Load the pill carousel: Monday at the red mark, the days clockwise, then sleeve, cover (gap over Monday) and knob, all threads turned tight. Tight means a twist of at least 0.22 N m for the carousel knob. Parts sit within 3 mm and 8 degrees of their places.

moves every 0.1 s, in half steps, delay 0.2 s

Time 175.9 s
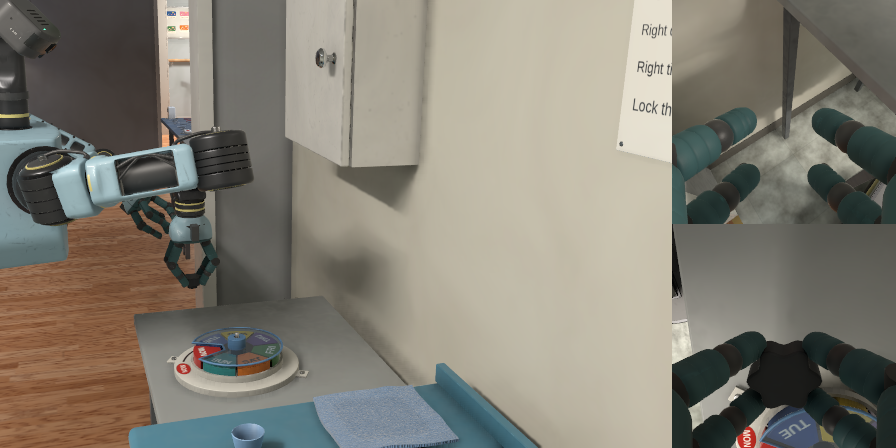C515 R433630610500600501589499546019t519483630i519518630m481518631r481482630e455557538 L397627699574564479473499404029t519523631i519477631m481478631r481522631e288557701

R598502364498436500500
R590500376498446500500
R578500392496456499500t499503499i500494498m500493498r500507498
R560500416496468499500
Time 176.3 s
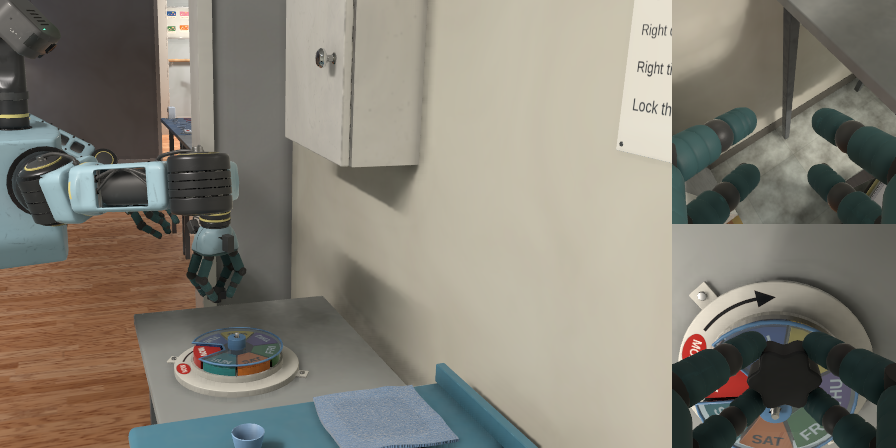C515 R450629588500600501566499575019t519483631i519518630m481518631r481482630e449561514 L397626699574564479473500404029t519523631i519477631m481478631r481522631e288557701

R543502439496480499500r500506498
R525502463498488498500
Rt500503499i500495498m500494498
Rt500502499i500496499m500495498r500505499
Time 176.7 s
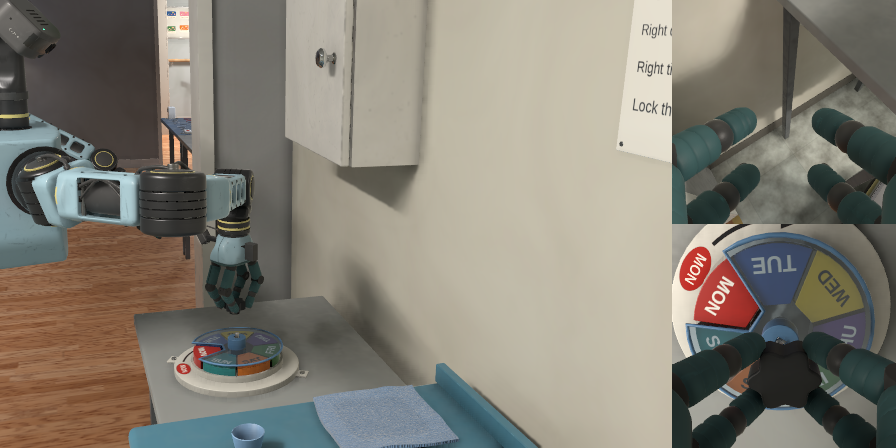C515 R457630579499600500557500582019t518482631i519518630m481519631r481482630e444564504 L397626699574564479473500404029t519523631i519477631m481478631r481522631e289557701

hold
Rt500503499m500494498
Rt500504499i500494498m500493498r500507498
R498502500i500493498m500492498r500508497
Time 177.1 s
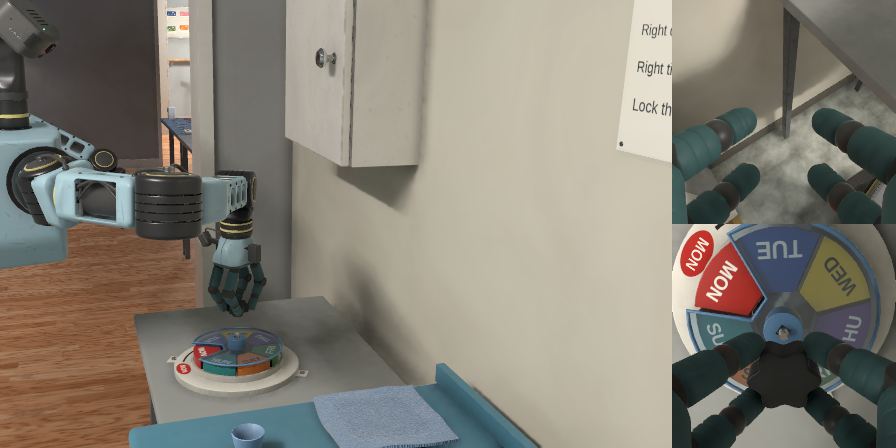C515 R457630578500600500556500583019t519482630i519518630m481519631r481482631e443565503 L397626699574564479473500404029t519523631i519477631m481478631r481522631e289557701

R496514499
R496528499500500502500e505498507
R496540499i500494498
R496544499
R498538500
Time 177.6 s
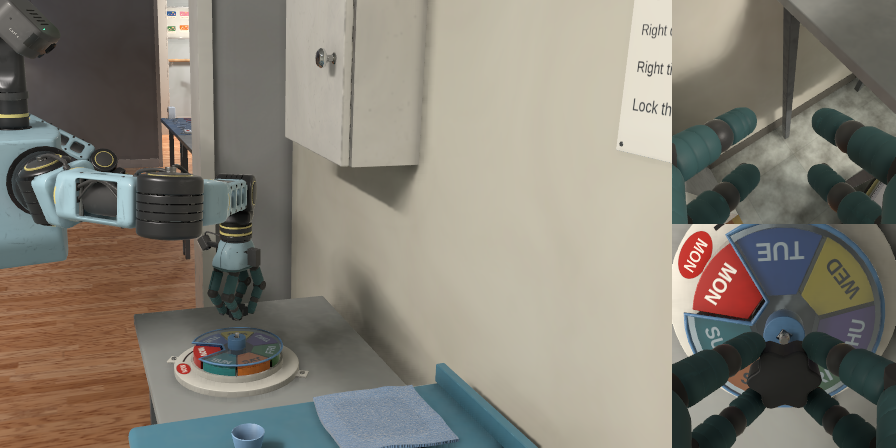C515 R457633578500600500556500583019t519482630i519518630m481518631r481482630e444565504 L397626699574564479473500404029t519523631i519477631m481478631r481522631e289556701

R498528500t500505499i500492498m500491497r500509497
R498518500t500503499i500495498m500493497r500507498
R498514500
R498510498m500494498r500506498
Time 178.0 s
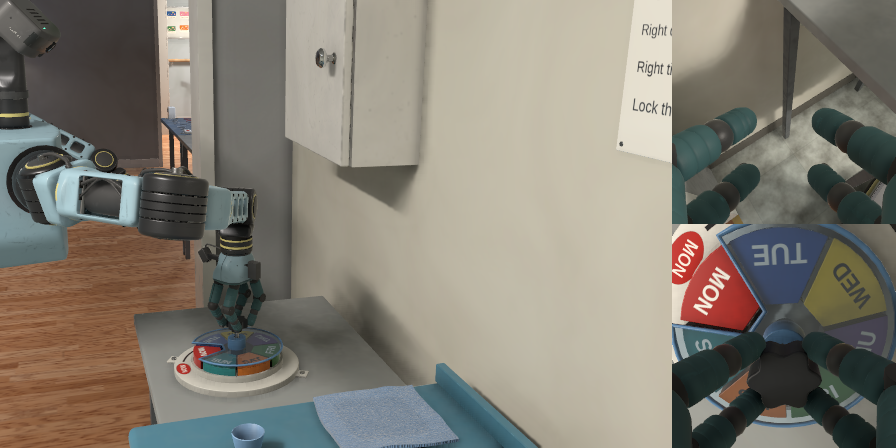C515 R457638578499600500556500583019t519483630i519518630m481518631r481482630e445566505 L397626699574564479473500404029t519523631i519477631m481478631r481522631e289556701

hold
Rt500504499i500494499m500493498r500508498
Ri500493498m500492497r500509497
hold
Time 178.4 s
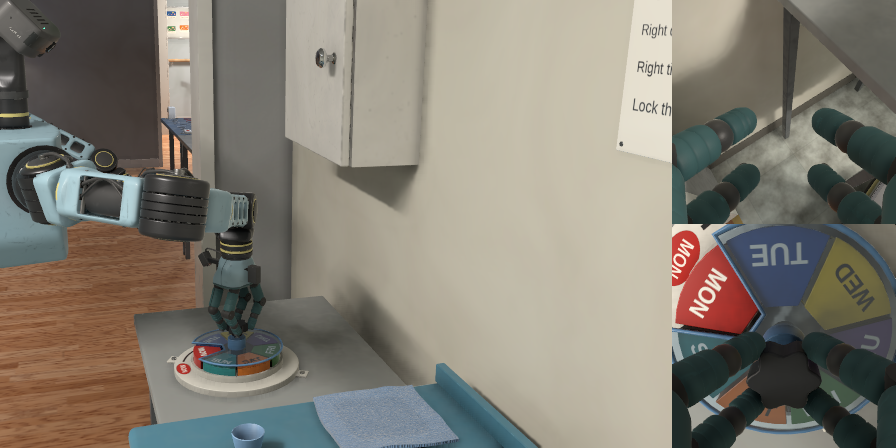C515 R457640578499600500556500583018t519483630i519518630m481518630r481482630e445566505 L397626699574564479473500404029t519523631i519477631m481478631r481522631e289556701

hold
R498500500500528500500i500494498m500492498r500508497
R498500500500560500500
R498500500500598500500
R498500500500624500500
R498500500500642500500e500498502
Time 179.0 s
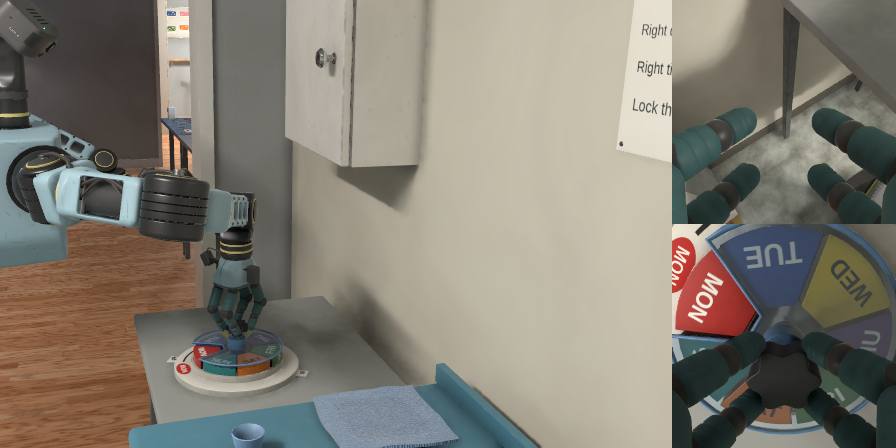C515 R457640578499600500569501572018t519483630i519517630m481518630r481482630e445566505 L397626699574564479473500404029t519523631i519477631m481478631r481522631e289556701

R498500498498650500500t499505499i501492498m501490497r501510497
R498500498498654500500t499506498i501491497m501489496
R498500498498656500500i501491497
R498500498500656500500t500505498i501492497m501490497r501509497e500498500
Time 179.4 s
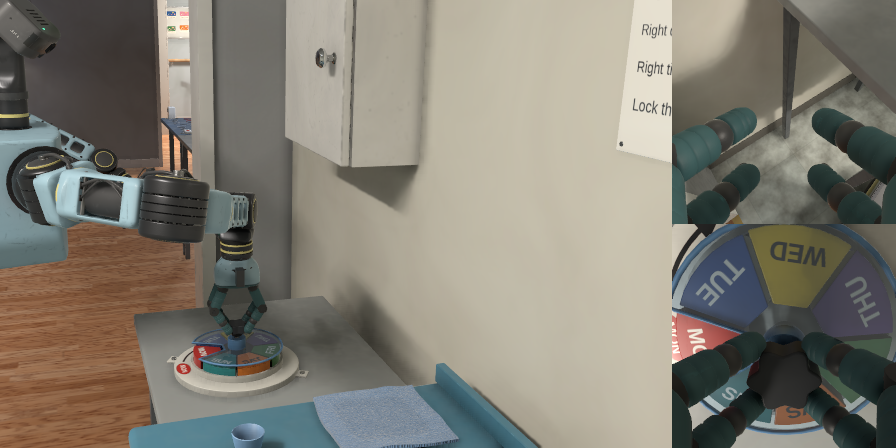C515 R457640578499600500600501506018t519483630i519517630m481518630r481482630e445566505 L397626699574564479473500404029t519523631i519477631m481478631r481522631e288557700

R496500497500656498500t500504499m501491497r501509497
R496500497500656498500i501493498m501491497r501509497
R496500499500656500500
R496500499500656500500
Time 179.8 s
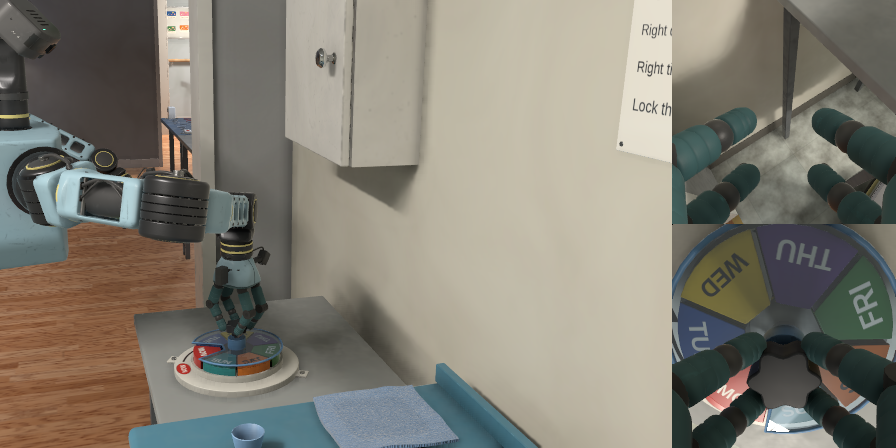C515 R457640578500600500572500431018t519483630i519517630m481518630r481482630e445566505 L397626699574564479473500404029t519523631i519477631m481478631r481522631e289556701

R496500499500656500500e501498504
R496500499498656500500
R496500499498656500500i501493498r501508498
R496500499500656500500i501493498r501508498
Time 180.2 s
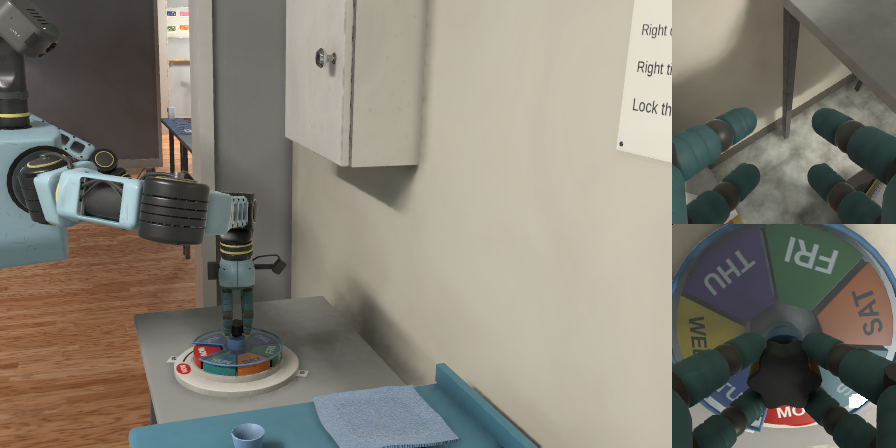C515 R457640578500600500497500400018t519483630i519518630m481518630r481482630e445567505 L397626699574564479473500404029t519523631i519477631m481478631r481522631e289557701

R496500499500656500500i501493498r501508498
R496500499500656500500i501493498m501492498e501500504
R496500499500656500500
R498500500500656500500t500504499i501495499m501493498r501507498
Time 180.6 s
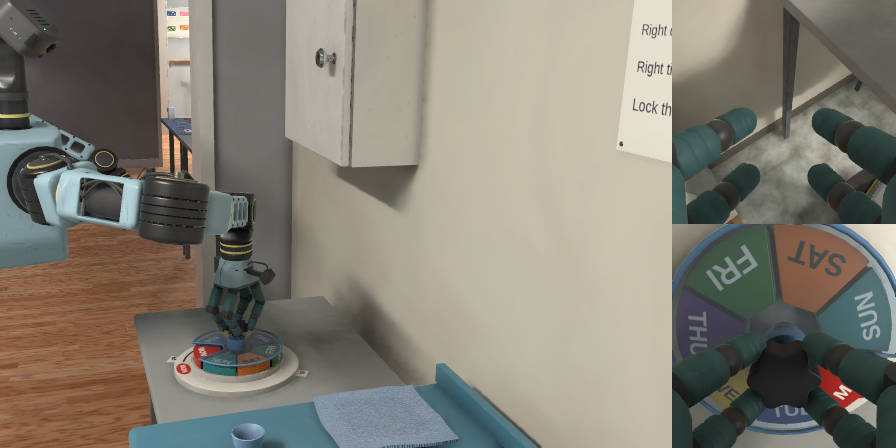C515 R457640578500600500424500435018t519483631i519517630m481518630r481482631e444567505 L397626699574564479473500404029t519523631i519477631m481478631r481522631e289557701

R498500500500656500500i501495499m501493498r501507498
R498500500500656500500t499503499i501495499m501494498r501507498e501498504
R498500500500656500500i501496499m501494498r501506498
R498500500500656500500m501495498r501506498
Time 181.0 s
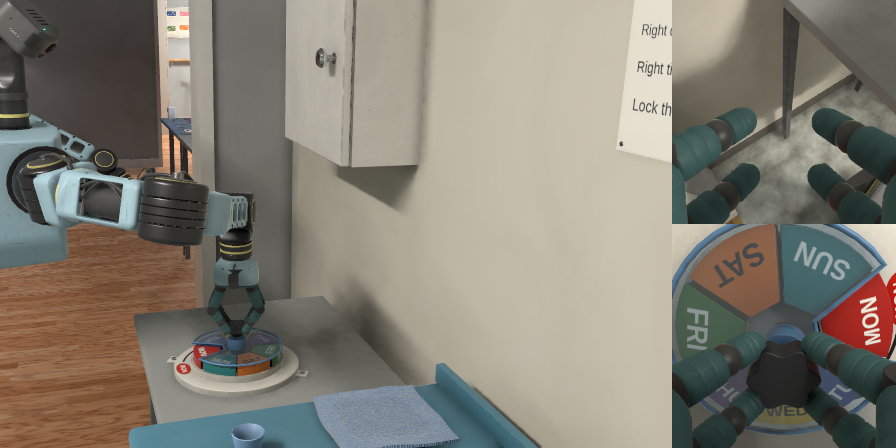C515 R457640578500600500401500512018t519483631i519517630m481518630r481482631e444567505 L397626699574564479473500404029t519523631i519477631m481478631r481522631e289557701

R498500500500652502500t500503499i501497499m501495498r501506498
R498500500500638502500i501496499m501494498r501506498
R498500500500616500500t500504499i501495498m501493498r501507498
R498500500500578500500i501495498m501493498r501508497
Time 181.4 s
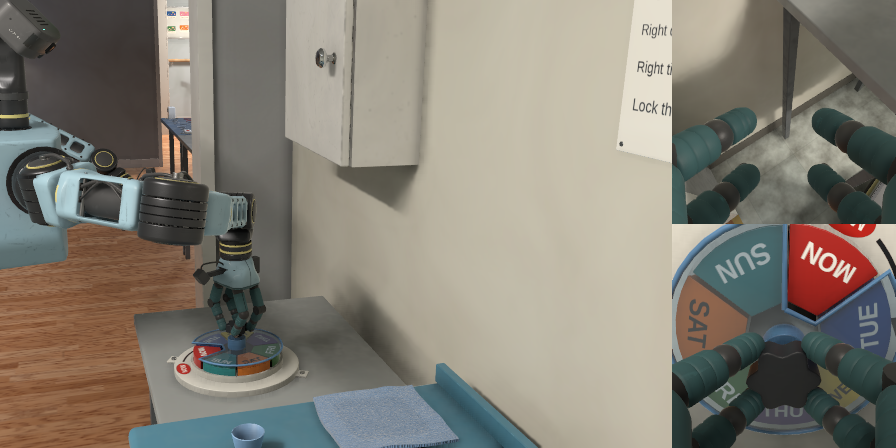C515 R457640578500600500442500581019t518482631i519517630m481519630r481482631e445567505 L397626699574564479473500404029t519523631i519477631m481478631r481522631e289557701

Ri501495498m501493498r501508497
Rt500503499i501496499m501494498r501506498
Rt500504499i501495499m501493498r501507498
Rm501492498r501508498
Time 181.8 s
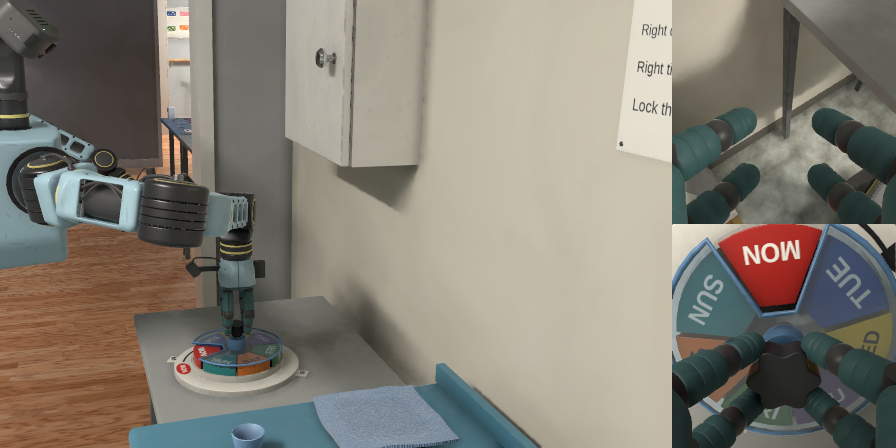C515 R457640578499600500480500598019t519482631i519517630m481518630r481482630e445568505 L397626699574564479473500404029t519523631i519477631m481478631r481522631e288557701

Ri501494498m501492498
Rt500503499i501496498m501494498r501506498
Rt500501499i500499499m500498499r500502499
Rt500499500i500501500m500501500r500499500
Rt500497500i500503500m500503500r500497500
Rt500495500i500505500m500505500r500495500
Rt500491500i500510500m500509500r500491500
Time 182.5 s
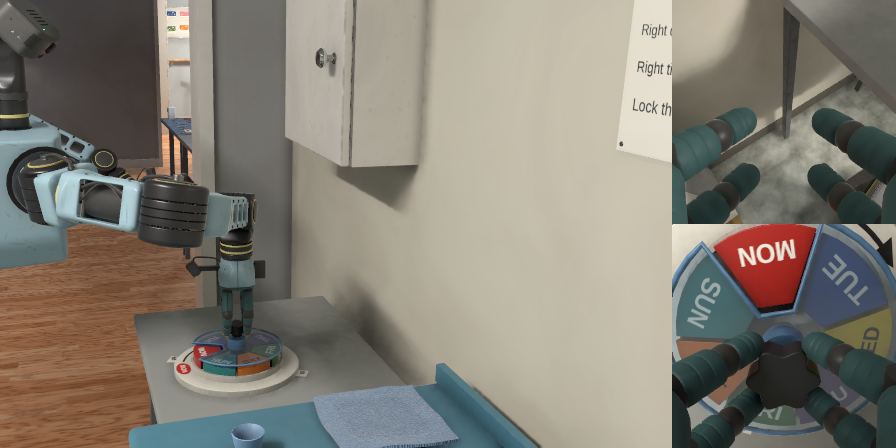C515 R457640578499600500481500598021t519481631i519519630m481520630r481480631e444568505 L397626699574564479473500404029t519523631i519477631m481478631r481522631e289557701

Rm500507500r500492500
Rt500496500i500505500r500496500
Ri500501500
R498500498500496500500i500500501
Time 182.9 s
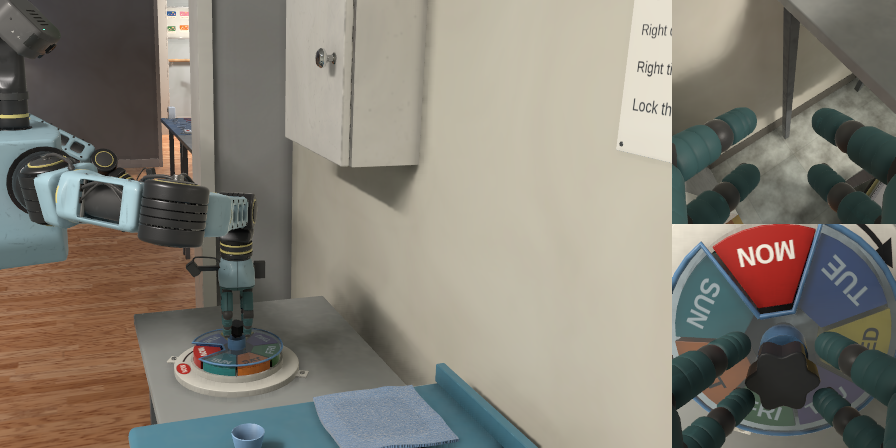C515 R457640578499600500481500598038t519473631i519527630m481527631r481472631e445568505 L397626699574564479473500404029t519523631i519477631m481478631r481522631e288557701

R498500498500472500500e501494504
R498500498500442500500r500501500
R498498500500404500500
R498500498500374500500
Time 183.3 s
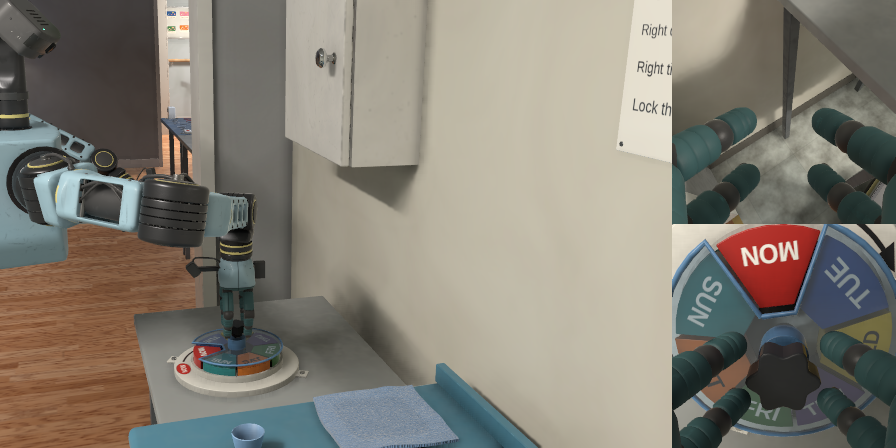C515 R457640578499600500464500593039t519472631i519528631m481528631r481472631e445567505 L397626699574564479473500404029t519523631i519477631m481478631r481522631e289557701

R498498500500356500500m500500501
R498500498502348500500e500496502
R498500498502346500500
R498500498502344500500
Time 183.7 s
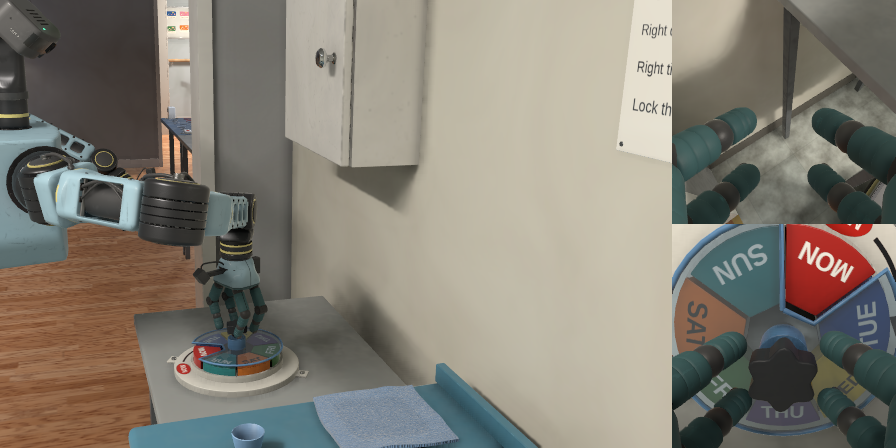C515 R457640578499600500410499544039t519472631i519527631m481528631r481473631e445567505 L397626699574564479473500404029t519523631i519477631m481478631r481522631e289557701

R500498500500344500500
R500498500500342500500
R500498500500342500500e502494502
R498500498502342500500
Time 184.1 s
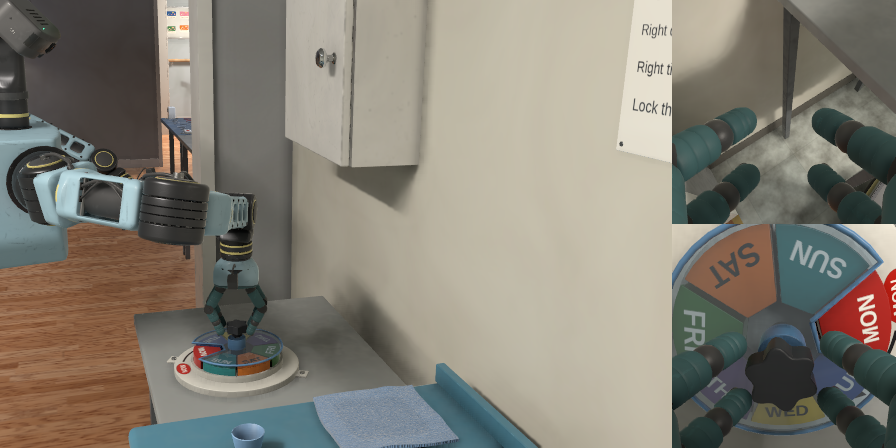C515 R457640578499600499407499463039t519472631i519527631m481528631r481473631e445567505 L397626699574564479473500404029t519523631i519477631m481478631r481522631e289557701

R498500498502342500500
R498500498502344500500
R498498498502344500500e500496500
R498498498502344500500
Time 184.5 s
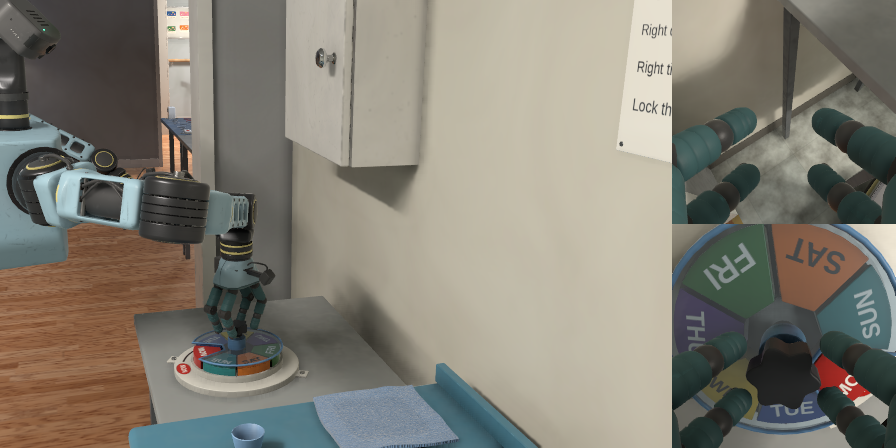C515 R457640578499600500456499410039t519472631i519527631m481528631r481473631e445567505 L397626699574564479473500404029t519523631i519477631m481478631r481522631e288557700

R498500498502342500500
R498500500502342500500
R498500500502342500500
R498500498500344500500e501494504
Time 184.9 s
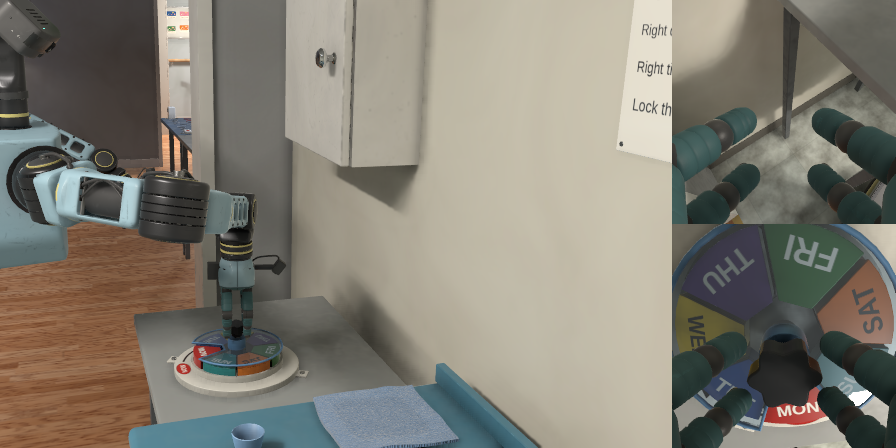C515 R457640578499600500538500407039t519472631i519527631m481528631r481473631e445567505 L397626699574564479473500404029t519523631i519477631m481478631r481522631e289556701

R498498498502344500500
R500498498502344500500
R498498500502344500500
R498500498502342500500
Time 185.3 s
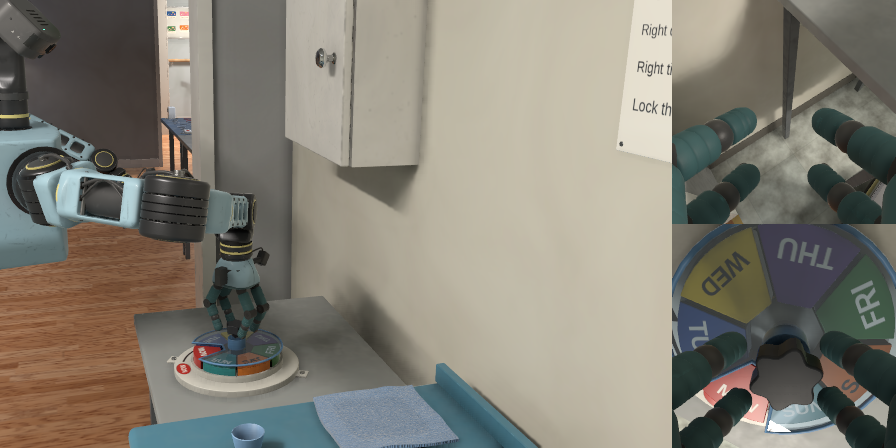C515 R457640578499600500594501466039t519472631i519527631m481528631r481473631e445566505 L397626699574564479473500404029t519523631i519477631m481478631r481522631e288557701

R498500498500342500500e502496502
R498500498500346500500
R500498500500362500500
R500500500502384500500
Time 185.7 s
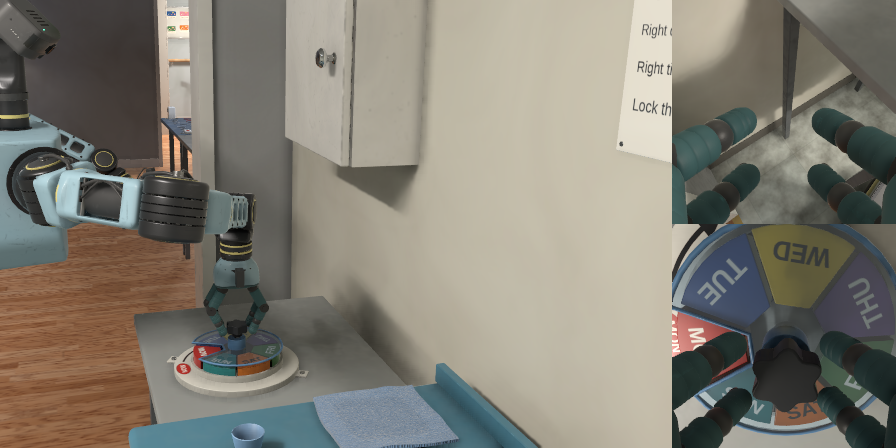C515 R457640578499600500583501556039t519472631i519527631m481528631r481473631e445566505 L397626699574564479473500404029t519523631i519477631m481478631r481522631e288557701

R500500500502422500500
R498500498
hold
hold
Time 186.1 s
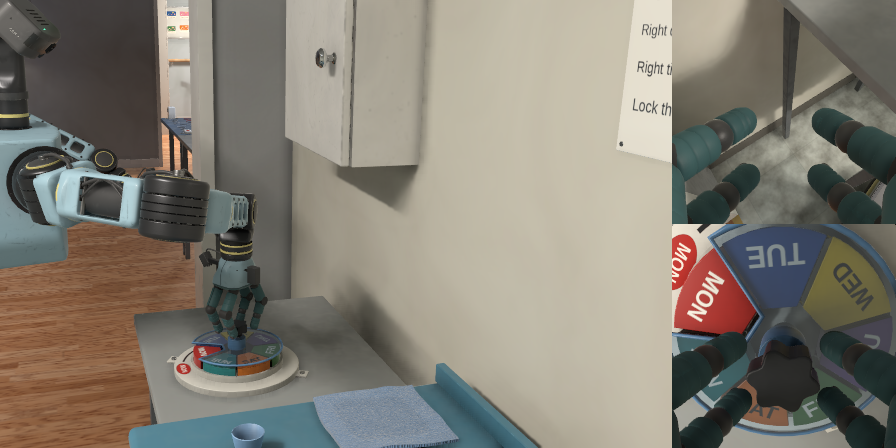C515 R457640578499600500554500584039t519472631i519527631m481528631r481473631e445566505 L397626699574564479473500404029t519523631i519477631m481478631r481522631e289557701

hold
hold
Rt500505501i500495500m500494500r500504501
Rt500510501
Rt500505500i500495500m500494500r500505500
